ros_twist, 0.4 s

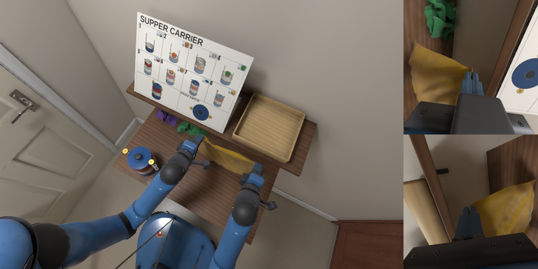R 570 -168 282, 87 0 -50, -50 0 -87, 2. L 570 90 282, 87 -1 -50, 50 0 87, 2. Base. Camera 293 -51 1037, 36 17 -92, 47 -88 2

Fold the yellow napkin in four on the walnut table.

right_twist: {linear: {x: 0.051, y: -0.002, z: -0.029}, angular: {x: 0.00, y: 0.00, z: 0.00}}
right_gripper: {position: 0.003}
left_twist: {linear: {x: 0.051, y: 0.000, z: -0.032}, angular: {x: 0.00, y: 0.00, z: 0.00}}
left_gripper: {position: 0.003}
cmd_vel: {linear: {x: 0.000, y: 0.000}, angular: {z: 0.000}}
